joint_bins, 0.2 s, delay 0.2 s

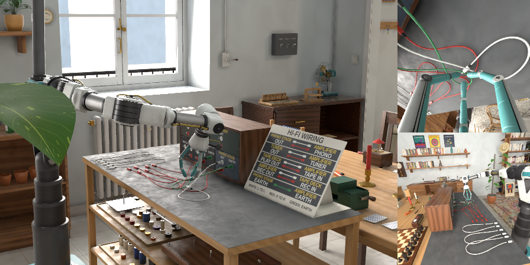R joints 71 85 -81 81 -69 82 -26, 441 -480 60, -4 36 -93, -95 -30 -7, 20, tips 0 -16 199, 14 9 200, -14 8 199. Torso joints 340. Base. Camera -820 -2287 700, 57 79 -20, 81 -59 0

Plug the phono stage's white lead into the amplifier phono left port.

123 127 126 127 129 121 125 29 128 128 128 128 128 128 128 128 128 128 128 128 128
